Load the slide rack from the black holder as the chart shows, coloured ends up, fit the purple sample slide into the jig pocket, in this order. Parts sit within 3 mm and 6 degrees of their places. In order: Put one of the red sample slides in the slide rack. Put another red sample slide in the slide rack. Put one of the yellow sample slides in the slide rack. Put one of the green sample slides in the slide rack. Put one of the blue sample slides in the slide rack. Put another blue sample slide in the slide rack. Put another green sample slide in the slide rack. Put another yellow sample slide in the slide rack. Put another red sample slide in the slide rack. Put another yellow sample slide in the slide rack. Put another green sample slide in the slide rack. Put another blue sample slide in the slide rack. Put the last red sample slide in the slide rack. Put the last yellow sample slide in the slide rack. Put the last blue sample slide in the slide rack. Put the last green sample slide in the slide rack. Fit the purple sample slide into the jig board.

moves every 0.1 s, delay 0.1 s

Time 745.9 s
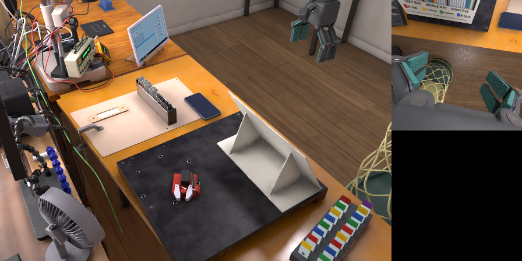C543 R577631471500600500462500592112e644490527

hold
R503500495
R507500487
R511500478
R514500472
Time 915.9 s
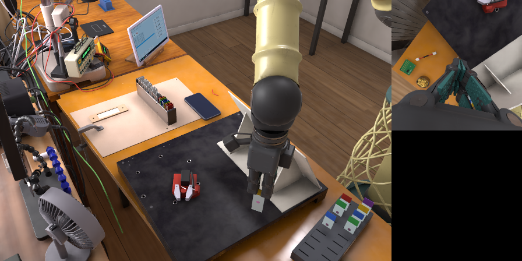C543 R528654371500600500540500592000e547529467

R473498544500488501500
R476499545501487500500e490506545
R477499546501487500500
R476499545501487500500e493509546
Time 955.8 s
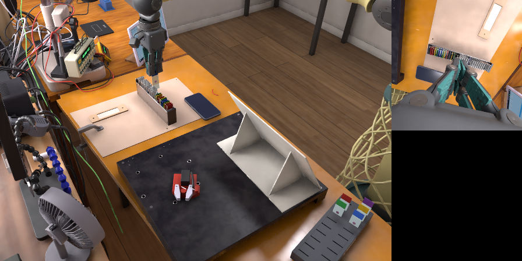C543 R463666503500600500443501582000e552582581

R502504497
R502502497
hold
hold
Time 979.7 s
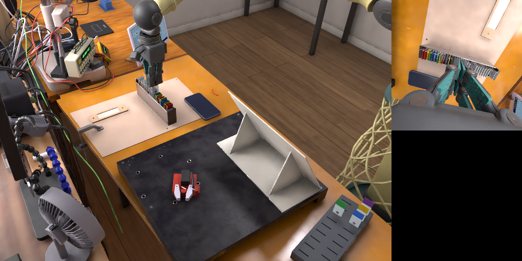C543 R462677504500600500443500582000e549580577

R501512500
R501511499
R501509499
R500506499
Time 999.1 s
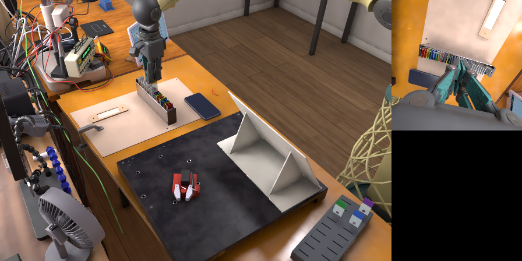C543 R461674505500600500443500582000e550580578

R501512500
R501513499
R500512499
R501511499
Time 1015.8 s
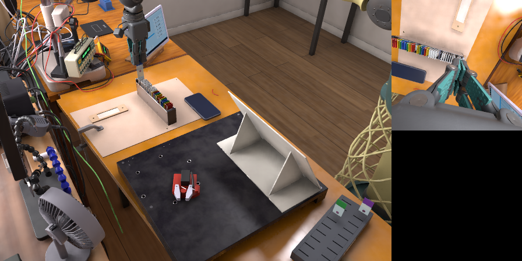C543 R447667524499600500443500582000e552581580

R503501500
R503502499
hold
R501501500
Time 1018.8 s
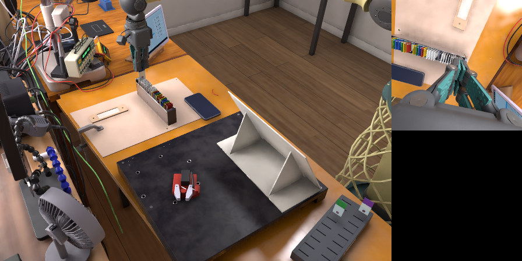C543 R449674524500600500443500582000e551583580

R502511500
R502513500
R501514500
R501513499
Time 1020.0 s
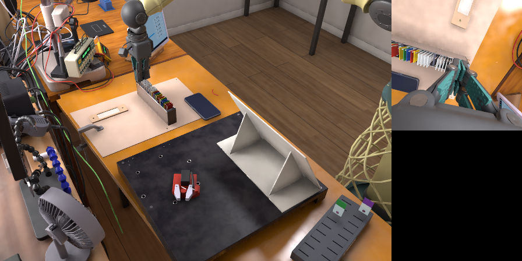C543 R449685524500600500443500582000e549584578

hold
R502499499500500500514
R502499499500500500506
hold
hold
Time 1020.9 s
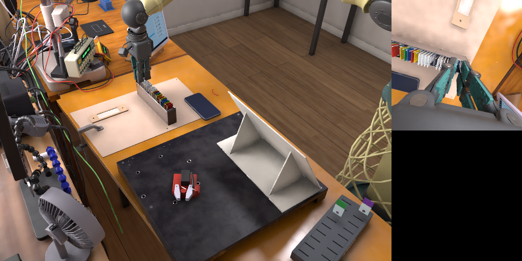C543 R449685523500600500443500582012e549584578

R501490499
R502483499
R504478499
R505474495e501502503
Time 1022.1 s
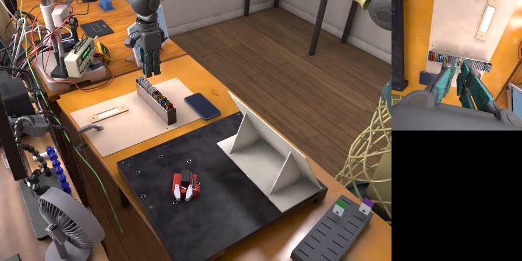C543 R462664498499600500452499588012e550572575

R523498455499508499500
R523498456499508500500e491491483
R522498456499508500500
R520498457499508499500e491490479
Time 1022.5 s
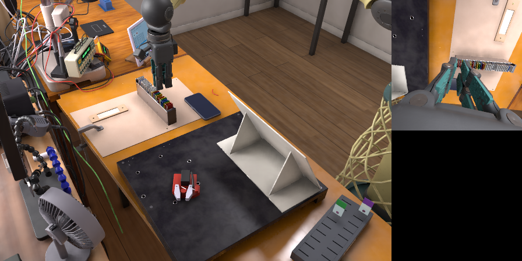C543 R472662478499600501462499593012e546563564

R519497458499509499500
R519498459498510500500e492487475
R519498459498510500500
R520499458499510499500e492485468
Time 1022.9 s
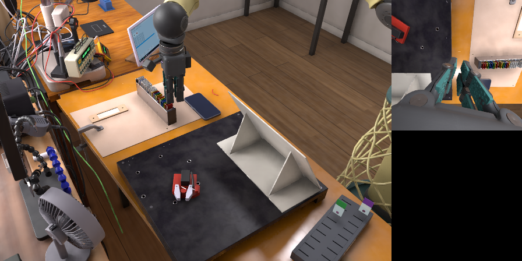C543 R482661458499600501475499597012e542555552

R521495453499510500500
R523495453499510500500e494484465
R524495454499510500500
R523498455499510500500e495486462
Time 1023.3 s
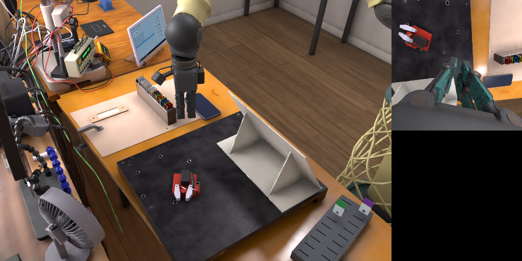C543 R491659438500600500490499600012e539547536

R522500455499510500500
R524500455499511500500e498488459
R527498454500511500500
R527498455500511500500e501489458
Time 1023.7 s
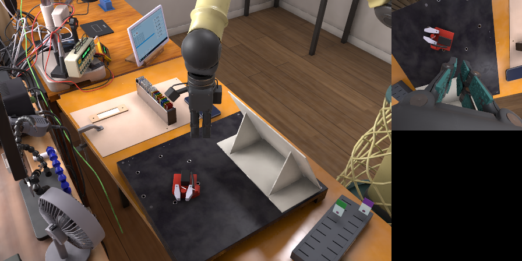C543 R501659419499600500506500600012e537541518

R525498455499510500500
R524501456499510500500
R523501456499511500500e504492457
R525500455499511500500
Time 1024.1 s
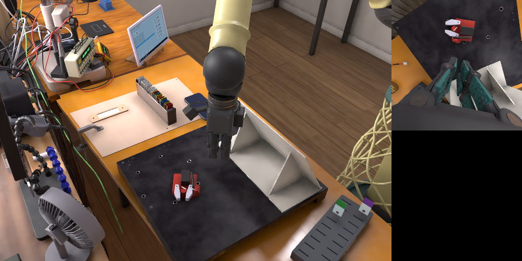C543 R512659399499600501522500598012e539535498

R525501455499510500500e506495456
R525501454500510500500
R526502454500510499500e510498455
R527502454499509500500e511499458
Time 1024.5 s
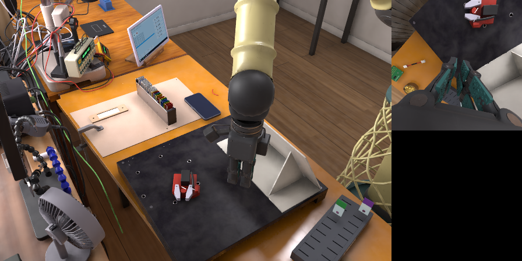C543 R523660379500600501538499593012e542533478

R528501457499509500500
R532502464499509500500e515496462
R536504470499509500500
R539505481500508500500e517493474
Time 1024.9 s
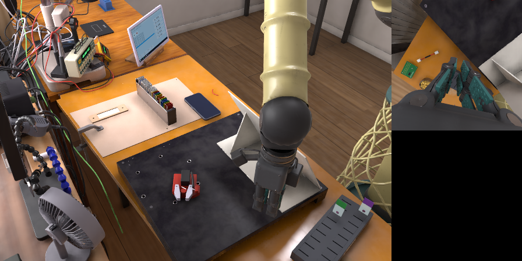C543 R536661362500600500550500587012e547532459

R540505491500507500500
R543504502499507500500
R545503513499507500500e520480494
R544503523500507500500
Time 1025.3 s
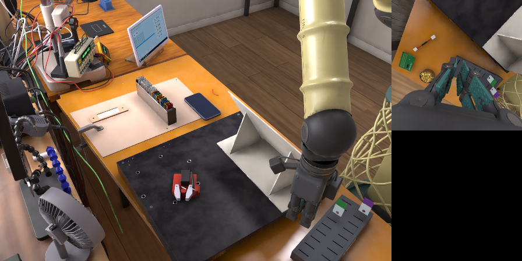C543 R554663359499600500560500580012e556527449

R541504529500507499500e520479503
R540504532500506499500e521480505
R539504532500505500500
R537507530500505500500e522482497
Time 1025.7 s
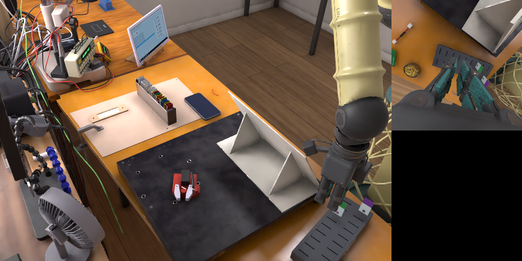C543 R572665372499600499567501574012e566517449

R534511526501504499500
R527517521501503499500
R521521516
R514524510e519503472
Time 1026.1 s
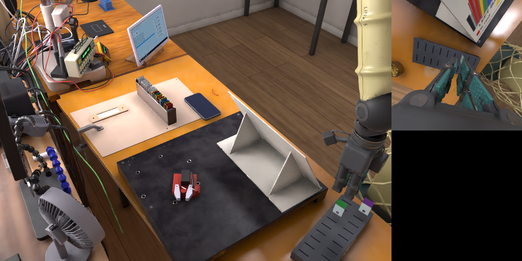C543 R585671382499600500571501570012e576510445

R507526504
R502525502500501500500
R500520501
R500514500
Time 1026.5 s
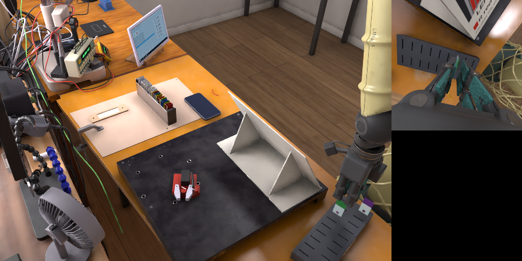C543 R588682384499600500572500570012e583513433

R500511500
R499510499
R498508498
R499504499
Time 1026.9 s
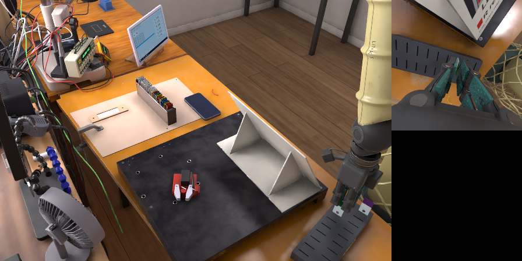C543 R588687384499600500572500570012e584517427

hold
hold
R500500500
hold
hold
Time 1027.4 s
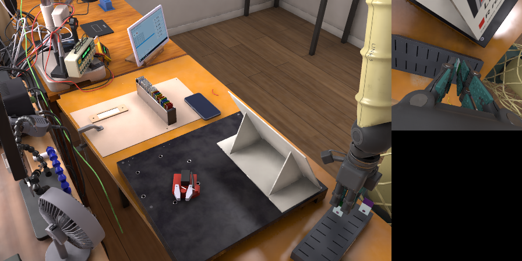C543 R588688384499600500572501570012e584517426

R499500500
R498499501
hold
R500500500
hold
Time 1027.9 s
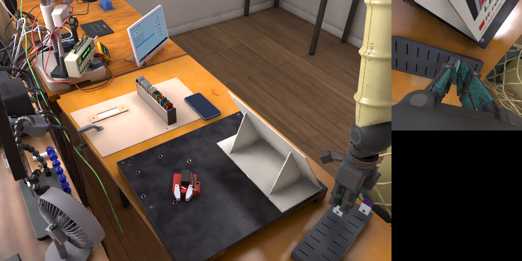C543 R587687384499600500572501570012e584517426

hold
R500499500500500500488
hold
hold
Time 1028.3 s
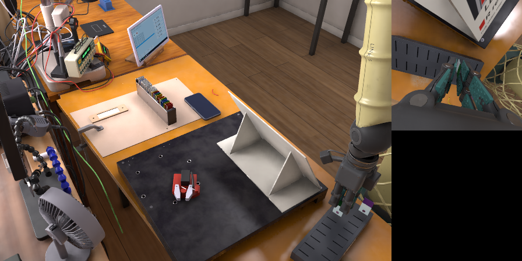C543 R587687384499600500572501570010e584517426

hold
hold
hold
R500496500
R500492500
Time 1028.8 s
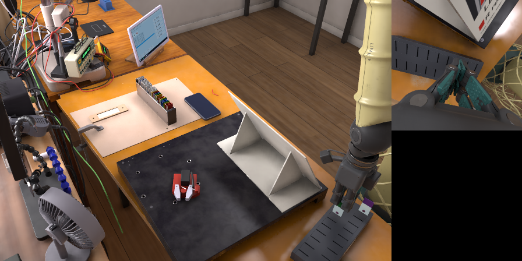C543 R587687384499600500572500570000e584517426

R501488500
R501486499
R501484500
R501483501
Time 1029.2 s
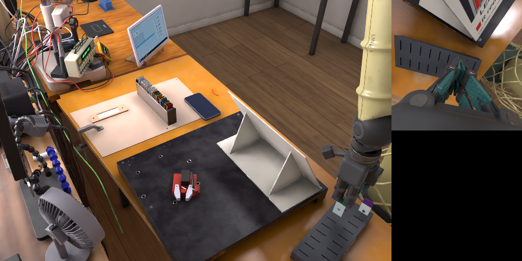C543 R587683384499600500572501570000e584514430

R501478501e492490525
R500471500
R499465499
R498463498
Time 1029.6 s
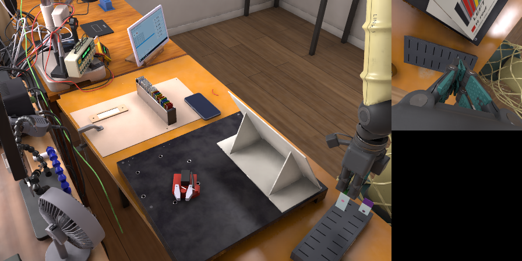C543 R588673384499600500572501570000e582509440

R494466495500499499500
R487472491501498499500e486497527
R479480484501497500500
R472486477500496500500e480511508
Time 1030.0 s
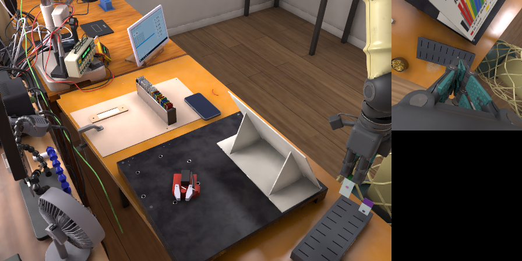C543 R585658382500600500571500571000e579504454

R466493471500495500500
R462499468500495500500e474522493
R460501466500494500500
R459500467499493501500e477524491
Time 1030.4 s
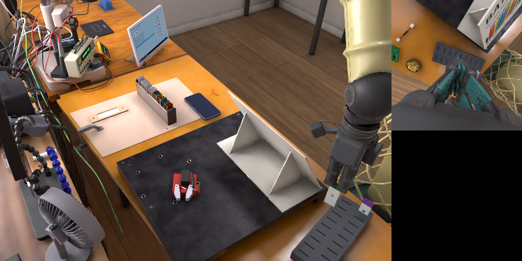C543 R570654371500600501566499575000e569511455

R458500472499493501500
R456500478499493501500e478523497
R456500486499493501500
R457500496500493501500
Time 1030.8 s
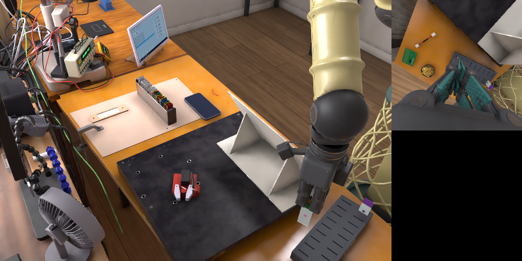C543 R552654358500600500557499582000e559522452

R460499511500492501500e480513518
R463499523499491501500
R466499534499491500500e482505536
R470498540500491500500e484503540
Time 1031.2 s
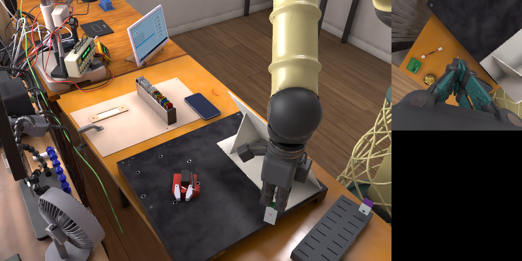C543 R534654362500600500547500588000e550528460

R474498543501490501500
R476499546501490501500e489503544
R477499546501490500500
R476499545500490500500e490507546
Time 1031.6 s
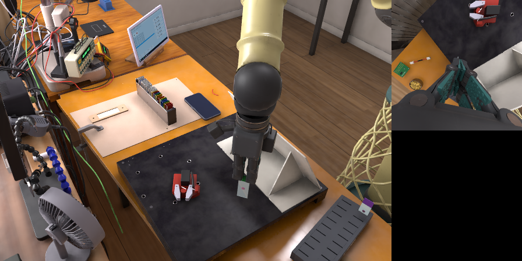C543 R522654381499600500533501594000e544529479

R475498544501489500500
R476497543501489500500e493509544
R476497543501490500500
R476499544500490500500e496510544
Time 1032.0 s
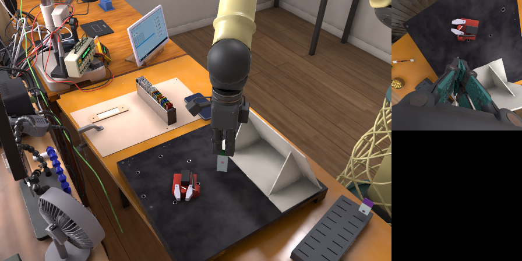C543 R511653400500600500518501598000e540533499

R477498544500489500500
R477499546501489500500e499513544
R477500545501489500500
R476500546501489501500e502516542
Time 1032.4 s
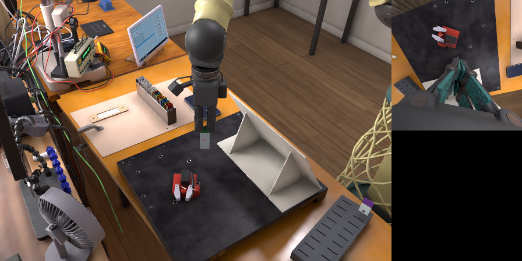C543 R501653420500600499502501600000e539538519

R475500546501490501500
R475500546501490500500e503517539
R477500544501490500500
R478500543501490500500e506517535
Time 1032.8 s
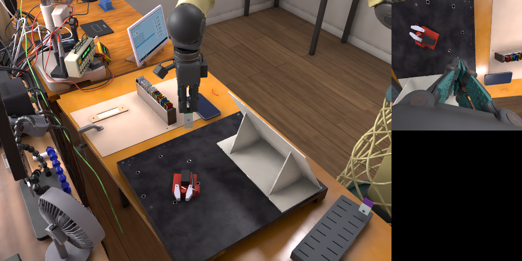C543 R490653440500600499485501599000e541545538

R478499543501490500500
R477498544500490501500e507518534
R475498545500491501500
R475500546501491500500e507520529
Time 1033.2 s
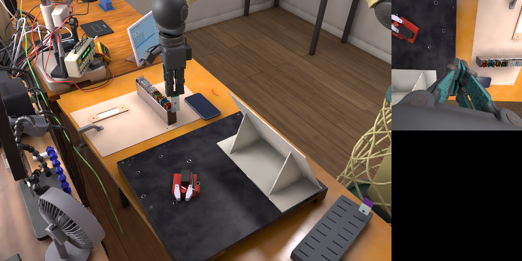C543 R480653460500600499470501596000e544553554

R476501545501492500500
R477501543501492501500e508519524
R479499544501492501500
R480500547501493500500e509520524
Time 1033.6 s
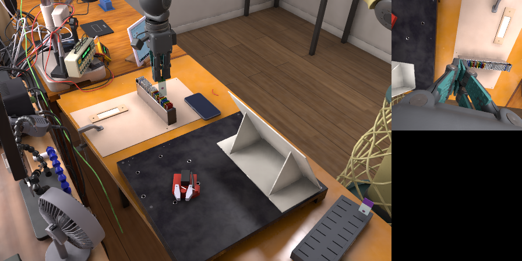C543 R470654479500600499458501591000e547562566

R478499546501494500500
R476499545501494501500e506517516
R475498544501494501500
R476497543501495501500e504515511
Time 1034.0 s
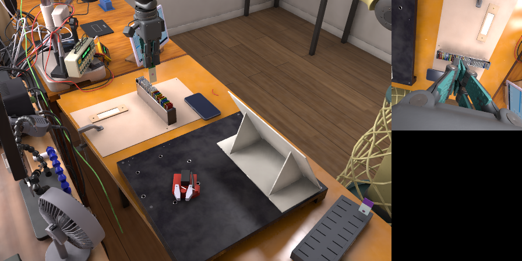C543 R460654500500600499449501586000e551571576

R478500541501496500500
R481505538501497500500
R485512530e500513505
R490516521
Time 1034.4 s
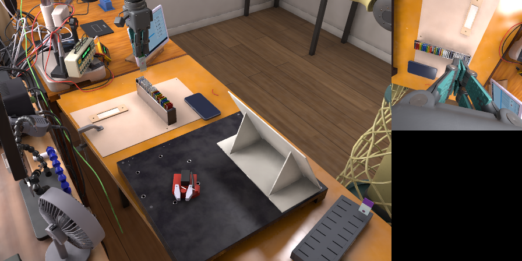C543 R450656519501600499443502582000e552577580

R496517511
R501515502
R503511497
R503507496
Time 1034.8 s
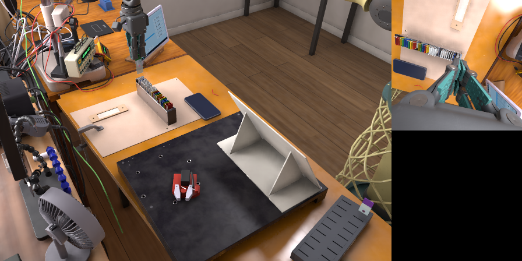C543 R447664526501600499443501582000e552580581

R504505496
R505505496
hold
R503500497
